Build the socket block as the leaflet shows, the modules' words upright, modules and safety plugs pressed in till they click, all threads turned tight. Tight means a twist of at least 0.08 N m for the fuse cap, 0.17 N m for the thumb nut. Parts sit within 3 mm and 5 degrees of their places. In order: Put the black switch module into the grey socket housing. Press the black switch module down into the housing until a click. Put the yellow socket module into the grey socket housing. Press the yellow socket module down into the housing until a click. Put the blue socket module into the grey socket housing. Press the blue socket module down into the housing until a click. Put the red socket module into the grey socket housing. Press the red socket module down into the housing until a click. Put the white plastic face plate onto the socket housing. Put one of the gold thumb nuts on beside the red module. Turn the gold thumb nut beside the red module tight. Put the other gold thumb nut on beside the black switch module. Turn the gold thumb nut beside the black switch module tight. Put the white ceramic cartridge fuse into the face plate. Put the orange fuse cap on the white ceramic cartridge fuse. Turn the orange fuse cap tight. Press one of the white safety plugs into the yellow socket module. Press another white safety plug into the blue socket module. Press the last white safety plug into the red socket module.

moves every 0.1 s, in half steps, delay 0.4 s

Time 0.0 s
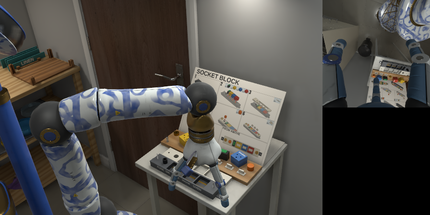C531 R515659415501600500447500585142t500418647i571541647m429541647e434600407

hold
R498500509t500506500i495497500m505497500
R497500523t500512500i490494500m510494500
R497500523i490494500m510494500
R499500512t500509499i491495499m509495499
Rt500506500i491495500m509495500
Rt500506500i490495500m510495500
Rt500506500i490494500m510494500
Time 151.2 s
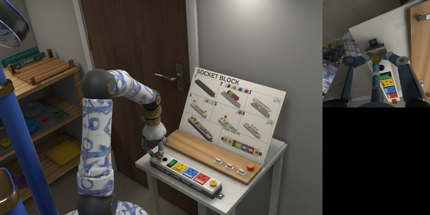C531 R478718522500600500600500497021t500481648i516509648m484509648e449608462

R502500501500562500500t500516492i480493489m515487490
R503500500500554500500t500515493i480496490m513485491
R501498498501538498500t500513494i482499492m510485492
R501498498501524498500t500514493i480501491m511482490
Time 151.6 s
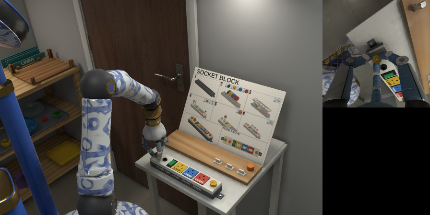C531 R478718522500600500596500473018t500483647i517507647m487510646e448608463

R501498498500514500500t500516492i478501490m513480489
Ri477501489m513479488
Ri476501489m513478488
Ri476502489m512477488
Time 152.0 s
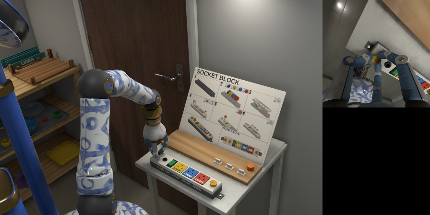C531 R478718522500600501580500440017t500484647i517503646m488513646e446609463

hold
R501498498500510500500t501517492i476503489m512476488
R501498498500522500500
R500498497500528500500t501517492i475504490
R500498497500528500500
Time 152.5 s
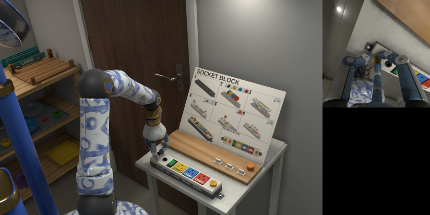C531 R478718522500600501576500435017t500484647i516503645m488512646e446609464

R500498497500520500500
R500500497498512499500
R500500497498508499500
hold
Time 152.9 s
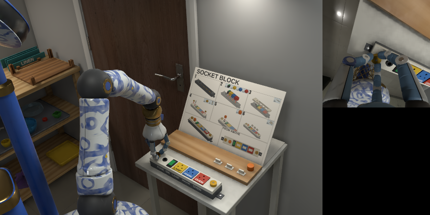C531 R478718522500600501568501427017t500484647i516503646m487512646e445609464

hold
R500500497500486500500t501510496i484501494m510486493
R500498497500470500500t500502499i497501499m501497499
R500498497500464500500t500499500i501500500m499500500
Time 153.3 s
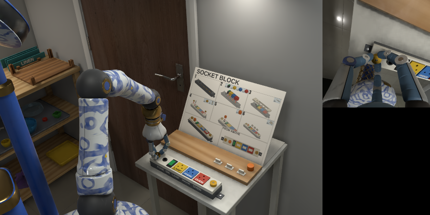C531 R478718522500600500560500420018t500484647i517502646m487512647e445609464

R500494497500462500500t500498500i501501500m499501500
R500488497500462500500i502501500m499501500
R502482501500464500500t500498500i502501500m498502500
R506474515500472500500t500493499i504505500m494502500
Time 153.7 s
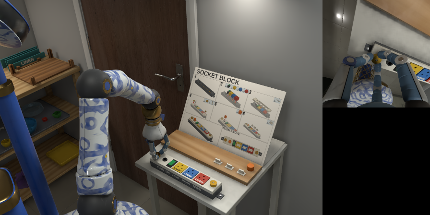C531 R478718522500600500568500427018t500484647i517503646m487512647e445609464

R511470531500474500500t500500499i498504500m499498499
R519478553500448500500i497504500m500496499
R524494570500414500500i496502500m501496500
R526504579500396500500
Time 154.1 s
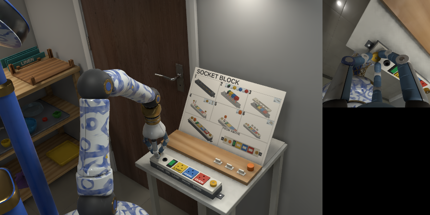C531 R478716522501600500585500447023t500481647i519504646m485513647e446608462

R526508579502394501500i499501500
R525510575502402501500
R525510568502416501500m500499500
R519510550503448500500
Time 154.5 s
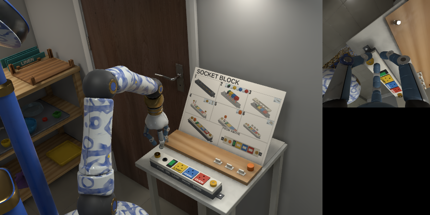C531 R482711532501600500599499484023t500481646i518508646m483511646e450611467

R511510531503478500500
R503508515
R501506506
R500504500
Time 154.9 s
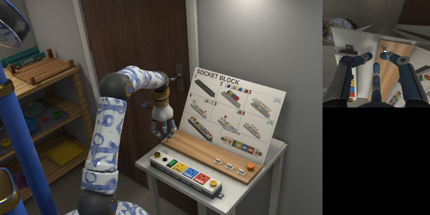C531 R486713546500600500589500545022t500481646i517509646m483510647e458621478

hold
hold
R500500500
hold
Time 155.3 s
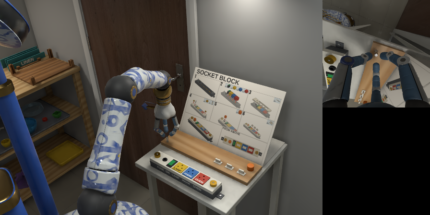C531 R488715552500600501580499560022t500481646i517509646m483509647e460624482

hold
R500516500
R501528498498498499500t500502500i498499500m503499500
R501528498t500504500i496498500m505498500
R500518500500500500500
R500510500t500504500i496498500m505497500
Rt500504500i496498500m505497500
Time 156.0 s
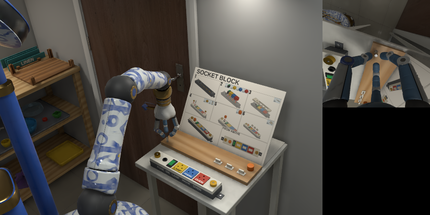C531 R488716552500600501580499559022t500481646i517509646m483509647e460624482

Rt500504500i496498500
Rt500504500i496498500m505497499
Rt500500501i499500500m503498499
Rt500502498i496498497m505497497
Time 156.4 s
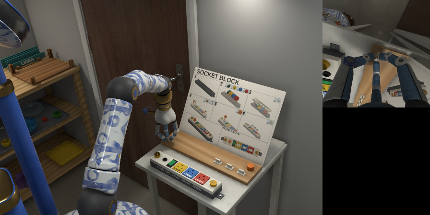C531 R489721552501600500580499560014t500485646i513507646m488508647e460626483

Rt500506497i492495495m508495495
Rt500509495i489494493m511493493
Rt500508496
Rm510494494
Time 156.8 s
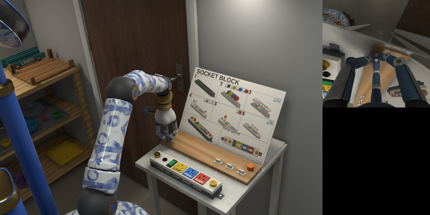C531 R489721552501600500580499560007t500488647i511506647m491506647e460626483

hold
hold
R500494500
R500488500
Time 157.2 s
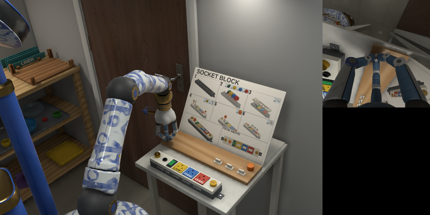C531 R489721552501600500580499560005t500489646i510505646m492505646e460626483

R500480500
R500476497500498500500
R499472479500488500500
R496470456500474500500
R493472431498440499500
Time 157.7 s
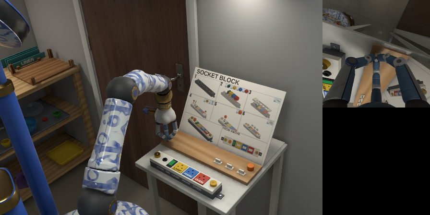C531 R489720552501600500580499560005t500489646i510505646m492505646e460625483

R493478413498408499500
R493480405497392498500
R493482405497390498500
R492484410497400498500i491494495
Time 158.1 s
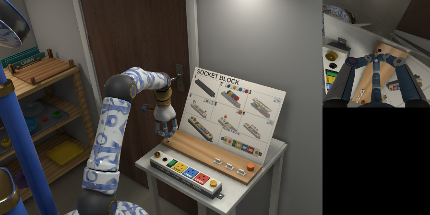C531 R488715548501600501574499567005t500489646i510505646m492505646e459621478

R493488418496416499500
R496494441496448499500
R497500462497478500500
R499502482
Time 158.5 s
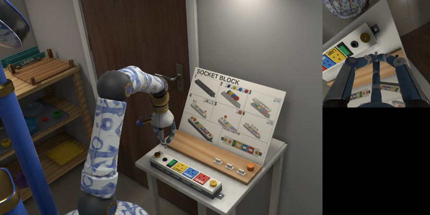C531 R487711532503600501522499598005t500489646i510505646m492505646e459610462

R499504492
R501504498
hold
hold
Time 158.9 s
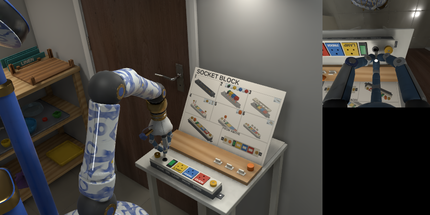C531 R486709516504600501471501596005t500489646i510505646m492505646e456605452

R500500500
hold
hold
R500504500
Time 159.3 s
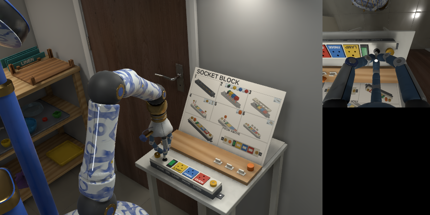C531 R486710515504600500471501596005t500489646i510505646m492505646e456605452

R500508500502500501500
R500512500
R501512498
R500514500
R500514500
R500514500
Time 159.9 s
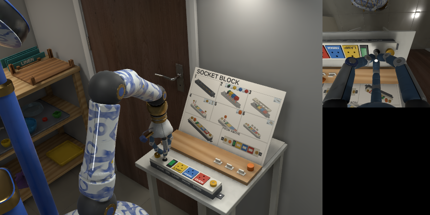C531 R486711515503600500471501596005t500489646i510505646m492505646e456605452

R500514500
R500514500
R500514500
R500508500503500500500
